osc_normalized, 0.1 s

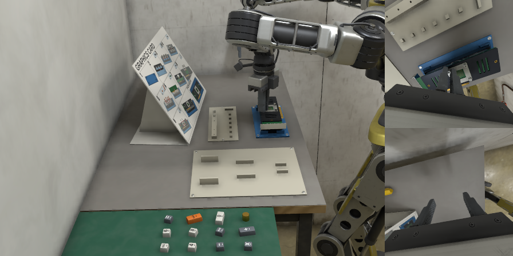R 560 -214 121, 0 0 -100, -88 -48 0, 67. L 364 106 64, 0 0 -100, -15 -99 0, 7. Base. Camera -186 1391 722, 48 -75 -46, -86 -51 -7

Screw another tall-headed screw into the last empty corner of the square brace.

[0.000, 0.000, 0.000, 0.000, 0.000, 0.000, -0.21, -0.004, 0.000, -0.002, 0.001, 0.000, -0.332, 1.00, 0.000, 0.000, 0.000]
